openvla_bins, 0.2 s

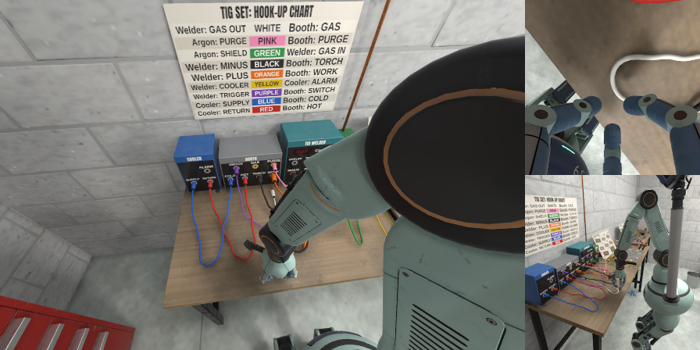R 45 300 593, 2 70 72, 79 -45 42, 26, tips 0 -21 146, 18 11 146, -18 10 146. Base. Head -8 46. Camera 685, 0 -69 -72

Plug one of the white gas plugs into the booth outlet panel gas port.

128 139 139 128 128 128 47 128 128 128 128 128 128 128 128 128 128 128 128 128 128
